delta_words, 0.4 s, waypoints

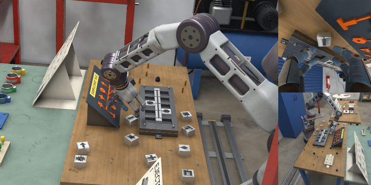R 55 902 1603, 37 85 36, -69 0 72, 45, tips 18 -30 147, 18 31 147, -18 30 147, -18 -30 147. Base. Camera 967, 4 46 89, 100 -8 0

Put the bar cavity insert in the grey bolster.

R left 2 down 29 tipaway 0 close 1t500500500i500500500m500499500r500500500 B500500500
